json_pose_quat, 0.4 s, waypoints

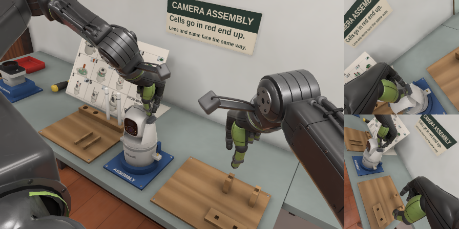R 436 -163 238, 0 -1 -100, 68 73 0, 24, tips 15 20 125, 15 74 126, 6 44 74, -10 41 66, -21 39 59. L 444 98 207, 0 0 -100, -98 -21 0, 0, tips 15 -37 125, 16 -56 125, 6 -43 74, -10 -40 66, -21 -39 59. Base. Camera 26 -361 608, 61 56 -55, 71 -70 7
{"right": {"position": [0.436, -0.163, 0.238], "rotation": [0.002, 0.365, 0.931, -0.003], "gripper": 0.024, "thumb": [0.015, 0.020, 0.125], "index": [0.015, 0.074, 0.126], "middle": [0.006, 0.044, 0.074], "ring": [-0.010, 0.041, 0.066], "little": [-0.021, 0.039, 0.059]}, "left": {"position": [0.444, 0.098, 0.207], "rotation": [0.001, -0.779, 0.628, 0.003], "gripper": 0.000, "thumb": [0.015, -0.037, 0.125], "index": [0.016, -0.056, 0.125], "middle": [0.006, -0.043, 0.074], "ring": [-0.010, -0.040, 0.066], "little": [-0.021, -0.039, 0.059]}, "base": [0.000, 0.000, 0.000]}

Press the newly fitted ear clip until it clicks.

{"right": {"position": [0.437, -0.161, 0.237], "index": [0.015, 0.075, 0.126], "middle": [0.006, 0.044, 0.075]}, "left": {"position": [0.444, 0.100, 0.206], "thumb": [0.016, -0.038, 0.124], "middle": [0.006, -0.043, 0.075], "little": [-0.021, -0.040, 0.059]}}
